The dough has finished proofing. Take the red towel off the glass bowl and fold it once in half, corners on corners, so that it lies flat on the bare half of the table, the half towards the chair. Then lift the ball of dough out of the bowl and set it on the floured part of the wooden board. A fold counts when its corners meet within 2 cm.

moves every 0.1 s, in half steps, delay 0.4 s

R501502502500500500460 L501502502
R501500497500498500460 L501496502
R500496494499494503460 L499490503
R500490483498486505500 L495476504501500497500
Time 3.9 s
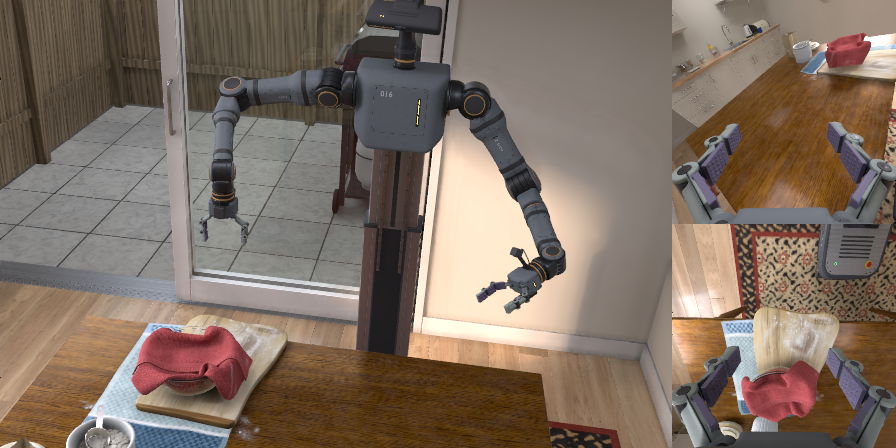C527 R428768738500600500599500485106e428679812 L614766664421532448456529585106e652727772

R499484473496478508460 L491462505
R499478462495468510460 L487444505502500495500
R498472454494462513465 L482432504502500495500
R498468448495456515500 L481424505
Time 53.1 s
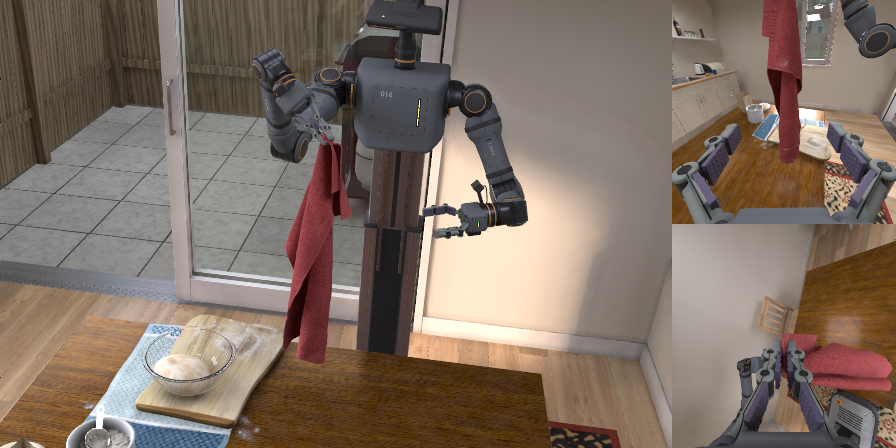C527 R500653662562557447429569491004e475689738 L568713675402510484483500599106e638731762

hold
hold
hold
hold
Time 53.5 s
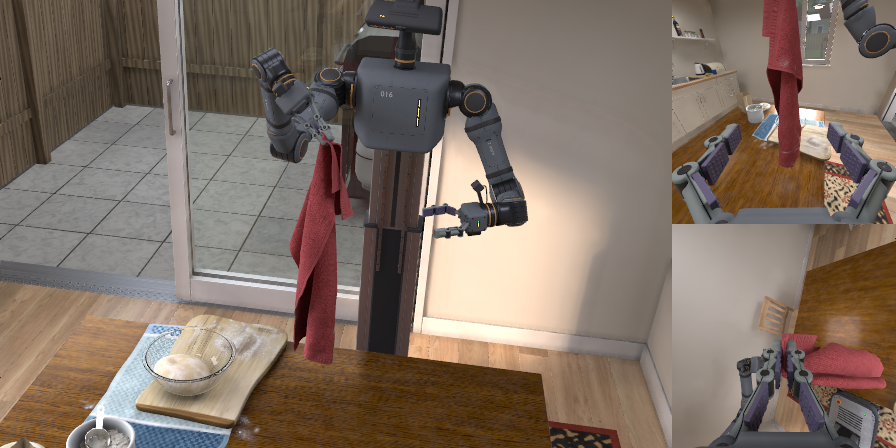C527 R500653663562557447429569491004e475689738 L568713675402510484483500599106e638731762

hold
hold
hold
hold
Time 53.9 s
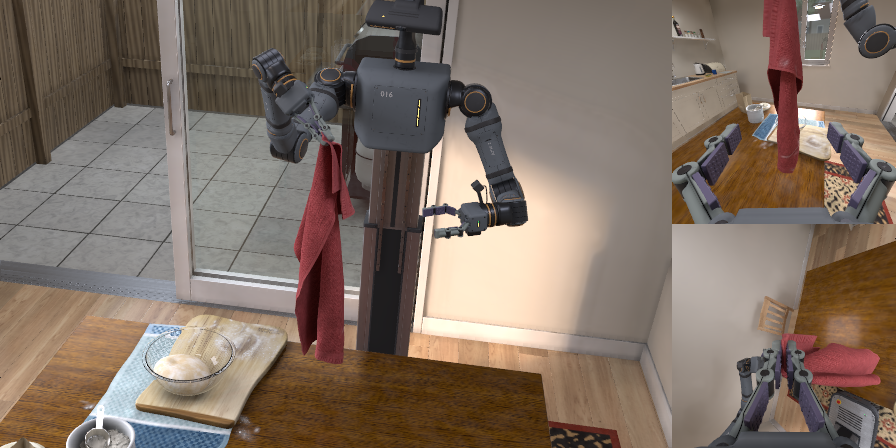C527 R500653663562557447429569491004e475689738 L568713675402510484483500599106e638731762

hold
hold
hold
hold
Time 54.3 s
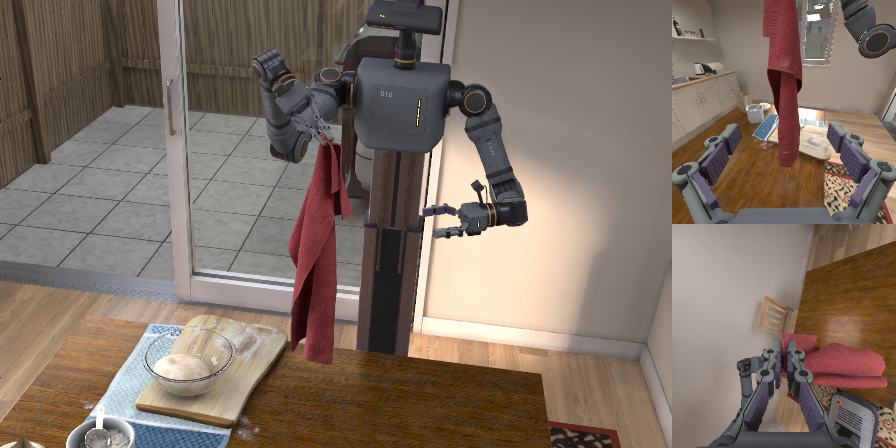C527 R500653663562557447429569491004e475689738 L568713675402510484483500599106e638731762

hold
hold
hold
hold
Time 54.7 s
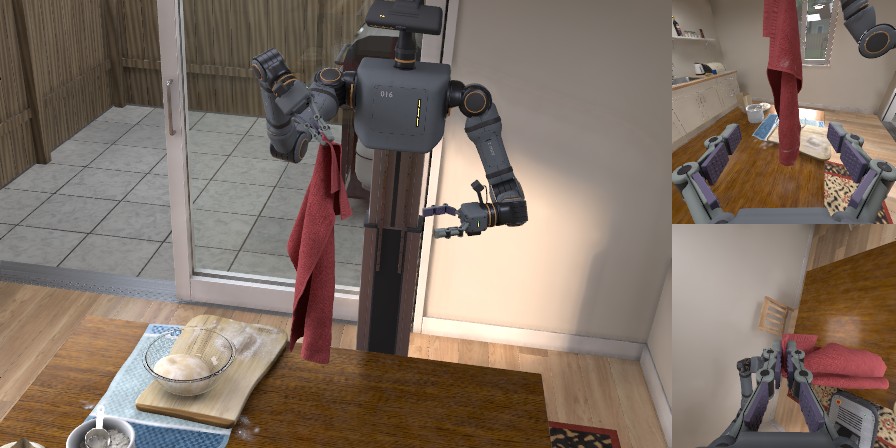C527 R500653663562557447429569491004e475689738 L568713675402510484483500599106e638731762

hold
hold
hold
hold
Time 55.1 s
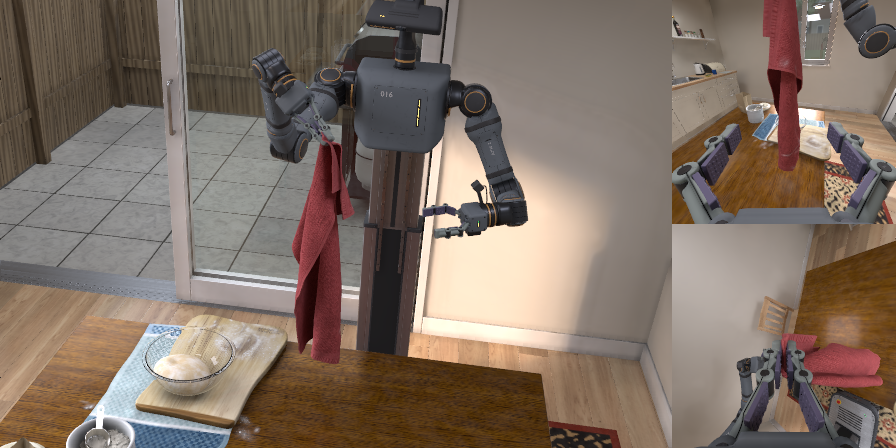C527 R500653663562557447429569491004e475689738 L568713675402510484483500599106e638731762

hold
hold
hold
hold
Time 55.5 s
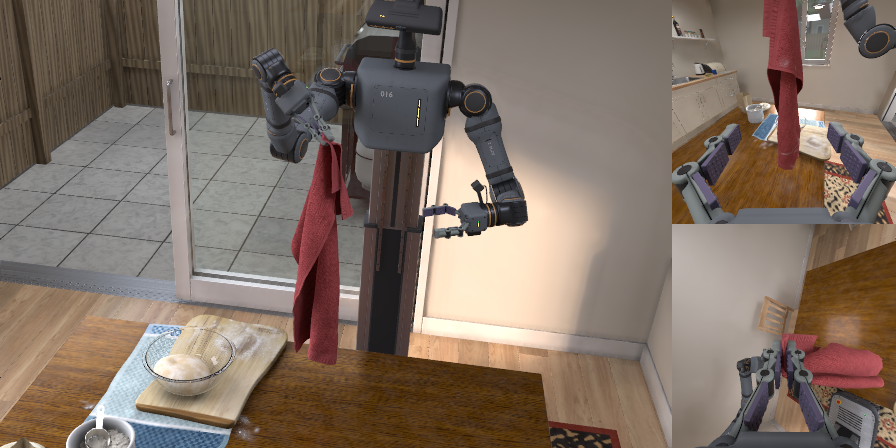C527 R500653663562557447429569491004e475689738 L568713675402510484483500599106e638731762

hold
hold
hold
hold
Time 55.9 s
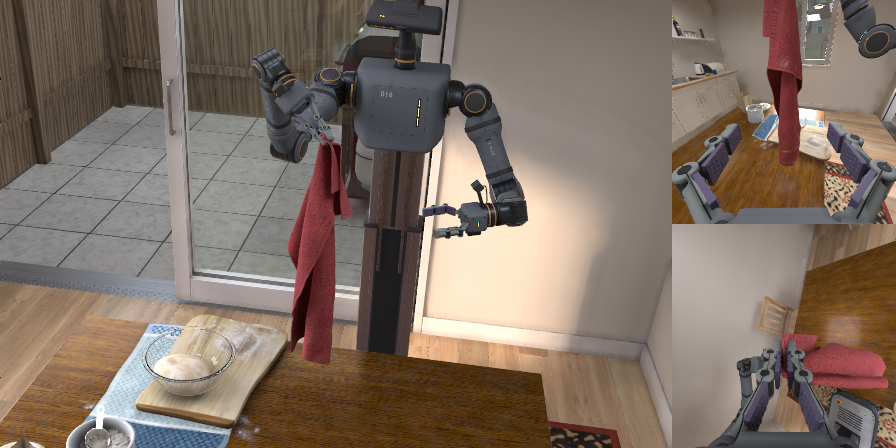C527 R500653663562557447429569491004e475689738 L568713675402510484483500599106e638731762

hold
hold
hold
hold
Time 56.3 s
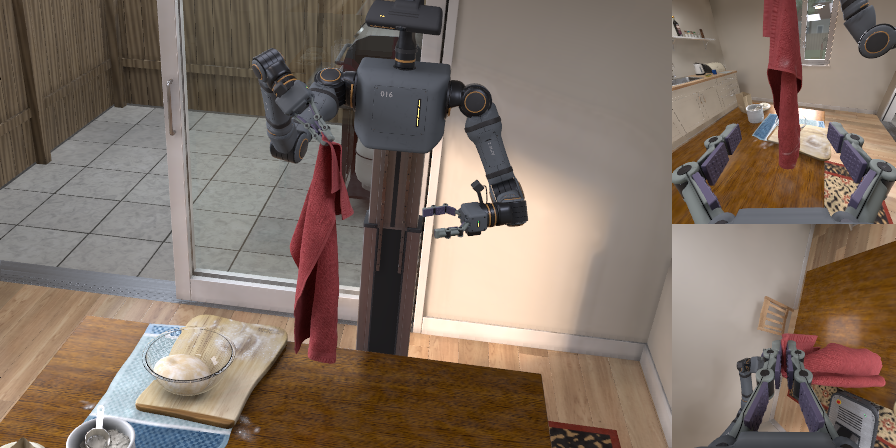C527 R500653663562557447429569491004e475689738 L568713675402510484483500599106e638731762

hold
hold
hold
hold
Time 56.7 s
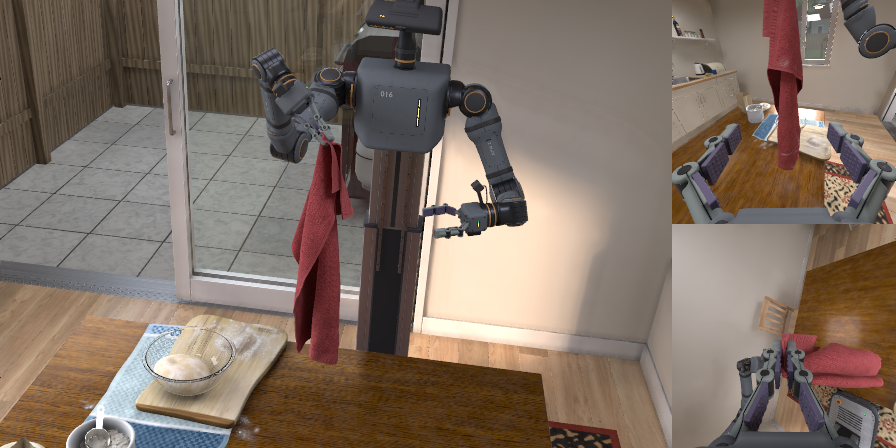C527 R500653663562557447429569491004e475689738 L568713675402510484483500599106e638731762

hold
hold
hold
hold
